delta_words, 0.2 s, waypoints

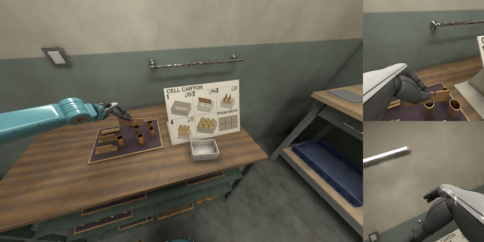R 47 -47 269, -84 26 47, 37 -34 86, 96, tips 15 -12 123, 21 106 124, 4 106 125. L -255 386 450, 56 81 19, 31 1 -95, 0, tips 15 -40 125, 16 -53 126, 6 -44 66. Base. Camera 544, 0 67 74, 100 0 0

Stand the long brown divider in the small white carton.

R right 0 tipaway 0 L right 97 near 24 tipaway 0t501492497i501507498m500500500 B500500500
